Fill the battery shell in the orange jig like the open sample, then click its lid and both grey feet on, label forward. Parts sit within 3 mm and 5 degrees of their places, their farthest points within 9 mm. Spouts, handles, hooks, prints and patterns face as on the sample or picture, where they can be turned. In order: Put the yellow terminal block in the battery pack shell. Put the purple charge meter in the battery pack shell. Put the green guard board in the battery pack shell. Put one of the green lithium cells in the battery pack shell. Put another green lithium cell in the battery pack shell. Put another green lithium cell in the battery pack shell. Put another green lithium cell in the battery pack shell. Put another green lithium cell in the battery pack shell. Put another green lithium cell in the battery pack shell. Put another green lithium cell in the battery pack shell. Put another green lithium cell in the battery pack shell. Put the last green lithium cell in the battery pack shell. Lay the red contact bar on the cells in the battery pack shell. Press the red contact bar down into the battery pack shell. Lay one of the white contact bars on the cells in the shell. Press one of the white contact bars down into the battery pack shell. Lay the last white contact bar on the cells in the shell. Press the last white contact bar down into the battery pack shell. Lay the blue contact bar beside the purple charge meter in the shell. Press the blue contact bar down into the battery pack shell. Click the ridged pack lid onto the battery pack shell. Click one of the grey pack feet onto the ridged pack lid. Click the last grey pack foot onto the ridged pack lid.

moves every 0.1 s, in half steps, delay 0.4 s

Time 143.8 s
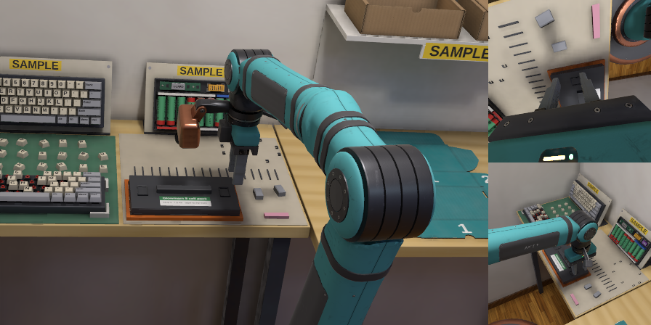C531 R523717598499600500518500402038

R502510499
R501506497
hold
hold
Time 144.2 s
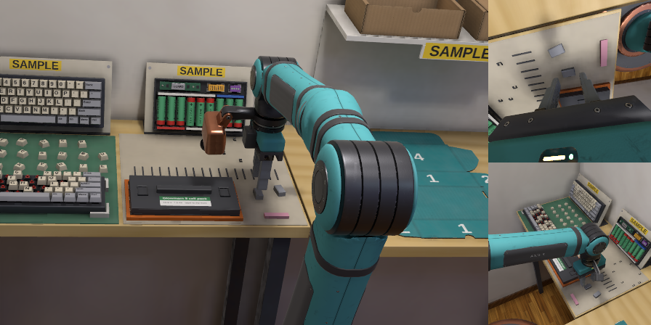C531 R534722601500600500519500402038

hold
R502508499
R502518499
R502526499500502500500
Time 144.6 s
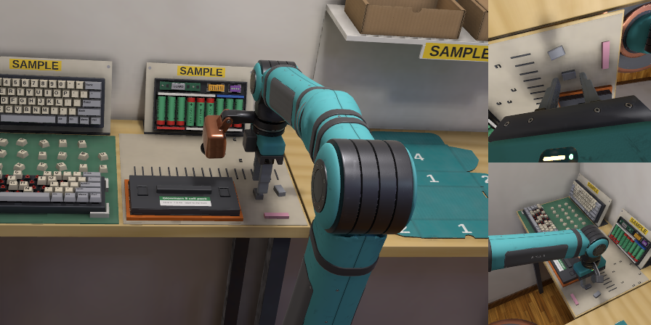C531 R534723601500600500519500402038

R502524499
R501514497
hold
hold
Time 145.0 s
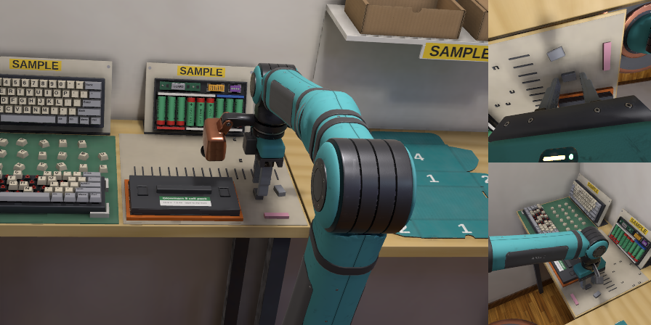C531 R534726601500600500519500402038

hold
R500498500500500500462
hold
hold
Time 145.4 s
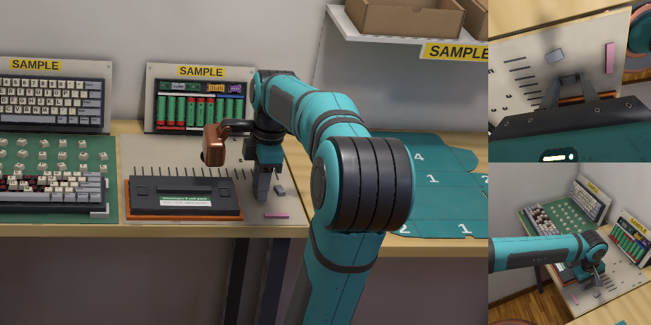C531 R534728601500600500518500402038

hold
R501496497
R501480497
R497462497
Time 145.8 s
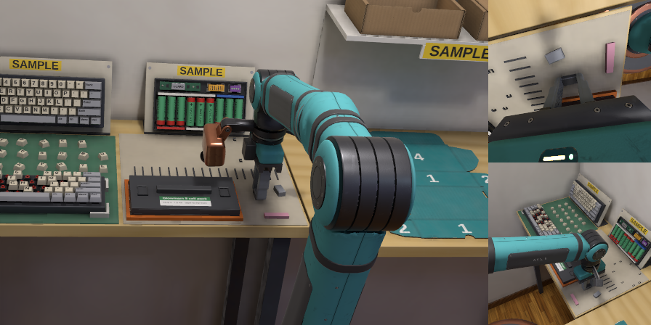C531 R534728602500600500518500402027

R484450495
R465450489
R437460483
R414470476
R396482471501502502500
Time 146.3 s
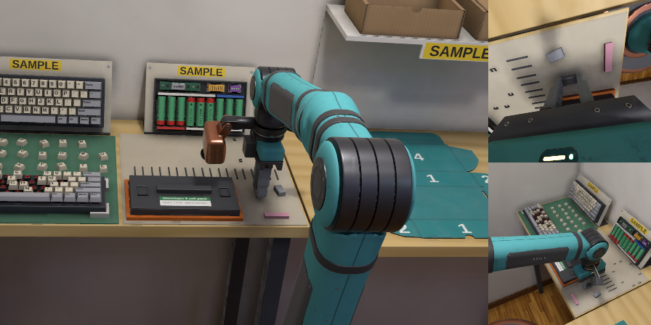C531 R534726601500600500518500402027

R389490469
R384494469
R384498469
R384498467501502502500
